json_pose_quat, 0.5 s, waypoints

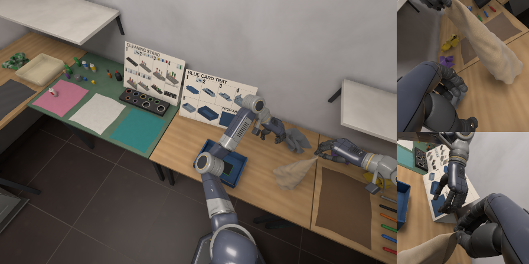R 520 -31 358, 18 29 -94, 46 82 34, 0, tips 16 48 121, 22 56 126, 5 49 123, -12 49 122, -27 51 109. L 574 140 260, 1 -13 -99, -12 98 -13, 43, tips 15 -18 125, 21 -76 125, 4 -76 125, -13 -77 122, -28 -79 109. Base. Camera 61 334 1004, 48 15 -86, 37 -93 5
{"right": {"position": [0.520, -0.031, 0.358], "rotation": [0.048, 0.250, 0.953, 0.167], "gripper": 0.000, "thumb": [0.016, 0.048, 0.121], "index": [0.022, 0.056, 0.126], "middle": [0.005, 0.049, 0.123], "ring": [-0.012, 0.049, 0.122], "little": [-0.027, 0.051, 0.109]}, "left": {"position": [0.574, 0.140, 0.260], "rotation": [0.000, 0.058, -0.996, 0.067], "gripper": 0.043, "thumb": [0.015, -0.018, 0.125], "index": [0.021, -0.076, 0.125], "middle": [0.004, -0.076, 0.125], "ring": [-0.013, -0.077, 0.122], "little": [-0.028, -0.079, 0.109]}, "base": [0.000, 0.000, 0.000]}

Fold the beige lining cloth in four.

{"right": {"position": [0.520, -0.031, 0.359], "rotation": [0.049, 0.247, 0.953, 0.171], "thumb": [0.017, 0.057, 0.117], "index": [0.020, 0.044, 0.121], "middle": [0.005, 0.048, 0.123], "ring": [-0.012, 0.050, 0.122], "little": [-0.028, 0.052, 0.109]}, "left": {"rotation": [-0.002, 0.061, -0.996, 0.066], "gripper": 0.044, "thumb": [0.015, -0.017, 0.124], "index": [0.021, -0.077, 0.125], "middle": [0.004, -0.077, 0.125], "little": [-0.028, -0.078, 0.109]}}
